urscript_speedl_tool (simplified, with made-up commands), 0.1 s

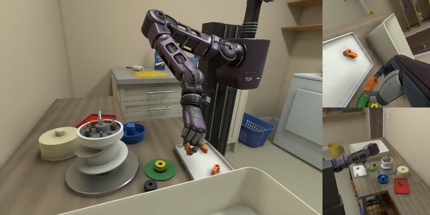R 89 269 417, -28 96 -8, 30 0 -96, 17, tips 13 18 104, 13 59 105, 6 37 56, -8 33 51, -18 33 46. Base. Camera 1139, 1 34 94, 100 -4 0

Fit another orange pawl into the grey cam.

speedl(in_tool([-0.117, 0.008, -0.043, 0.19, 0.01, 0.63]), a=5)
rq_move(246)
set_thumb([0.000, 0.000, 0.000])
set_index([0.000, 0.000, 0.000])
set_middle([0.000, 0.000, 0.000])
set_ring([0.000, 0.000, 0.000])
set_little([0.000, 0.000, 0.000])
set_base([0.000, 0.000, 0.00])
